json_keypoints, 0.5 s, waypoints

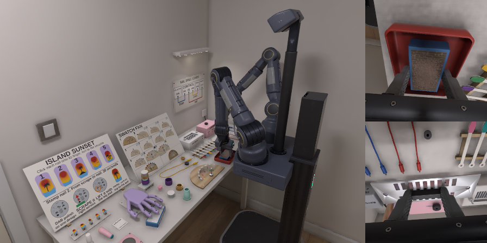R 427 -251 965, 36 -1 -93, 2 100 0, 49. L 281 7 830, 3 -37 -93, 100 9 0, 55. Base. Camera -295 1213 1595, 56 -74 -37, -80 -59 -3
{"right": {"points": [383.9, -250.0, 1077.0, 426.6, -285.2, 965.1, 427.7, -216.3, 965.1]}, "left": {"points": [277.4, 51.2, 941.8, 318.2, 10.7, 830.1, 243.8, 4.0, 830.3]}, "base": [0.0, 0.0, 0.000]}

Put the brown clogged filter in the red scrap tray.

{"right": {"points": [383.8, -250.0, 1077.1, 426.7, -280.3, 965.3, 427.7, -221.4, 965.2]}, "left": {"points": [276.7, 51.0, 940.4, 323.2, 11.1, 828.7, 237.9, 3.4, 828.8]}, "base": [-0.1, 0.0, 0.000]}
